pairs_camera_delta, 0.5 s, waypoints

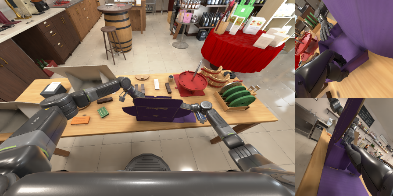R 180 112 725, -57 47 68, -79 -54 -29, 30, tips 55 104 74, 27 143 97, 4 153 102, -18 145 97, -40 123 85. L -64 57 723, -12 60 79, -98 -18 -2, 12, tips 16 -32 125, 24 -60 126, 6 -59 125, -10 -40 63, -22 -40 57. Base. Head 0 52. Camera 1464, 0 -62 -79

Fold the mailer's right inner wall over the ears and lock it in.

R: position x=+8 y=+3 z=+4 rotation rx=-0.1 ry=-0.8 rz=-0.9 grip=+1 index index_x=+0 index_y=+0 index_z=+0 middle middle_x=+0 middle_y=+0 middle_z=+0 ring ring_x=+1 ring_y=+0 ring_z=+0 little little_x=+0 little_y=-1 little_z=+0 | L: position x=-1 y=+0 z=+0 rotation rx=+0.2 ry=+0.4 rz=-0.1 grip=-2 thumb thumb_x=+0 thumb_y=-2 thumb_z=+0 index index_x=-1 index_y=+0 index_z=+0 middle middle_x=+0 middle_y=+0 middle_z=+0 ring ring_x=+0 ring_y=+0 ring_z=+1 little little_x=+0 little_y=+0 little_z=+0 | base forward=+0 left=+0 turn_left=+0.0
